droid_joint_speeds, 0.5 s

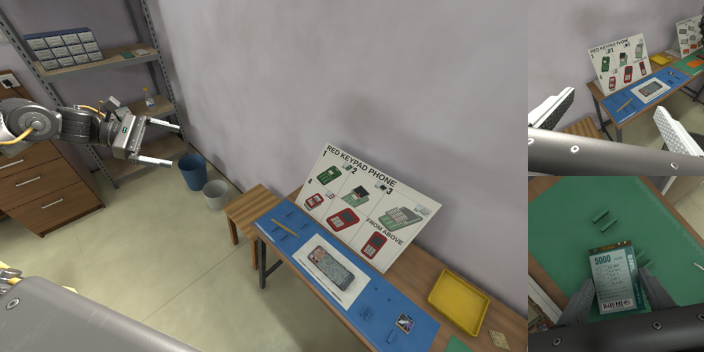R joints 45 66 -117 35 -50 24 41, 146 -807 22, -42 -11 -90, -51 85 13, 61. L joints 20 82 -14 103 -43 40 -135, 498 415 424, 43 -82 -38, -90 -35 -26, 110. Torso joints 838. Camera 128 26 775, 68 23 -70, 32 -95 0

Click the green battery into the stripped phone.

[0.31, 0.32, 0.10, 0.70, -0.17, -0.54, -0.05, 0.49, 0.00, 0.00, 0.00, 0.00, 0.00, 0.00, 0.00, 0.00, 0.000]
